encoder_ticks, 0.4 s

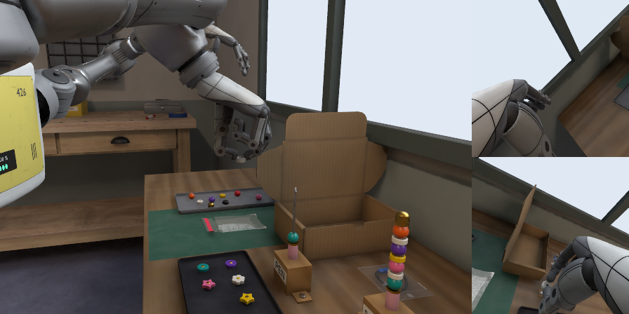R joints 88 63 -62 113 -108 82 -104, 580 -117 188, 0 12 -99, 100 -4 0, 2, tips 17 37 122, 20 62 124, 7 49 68, -11 47 60. L joints 61 100 -26 115 94 -83 38, 547 460 338, 0 0 -100, -100 0 0, 104, tips 9 10 133, 25 -112 135, 6 -113 135, -11 -113 131. Torso joints 578. Camera 559 -678 323, 2 97 -23, 100 -2 0
3051,2762,1343,3330,821,2978,859,2,17,37,122,20,62,124,7,49,68,-11,47,60,2738,3184,1747,3353,3122,1105,2476,104,9,10,133,25,-112,135,6,-113,135,-11,-113,131,578

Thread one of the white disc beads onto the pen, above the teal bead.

3010,2818,1356,3191,869,2895,644,0,18,44,120,20,54,121,7,48,68,-11,47,61,2738,3184,1746,3353,3121,1105,2476,104,9,10,133,25,-112,135,6,-113,135,-11,-113,131,578
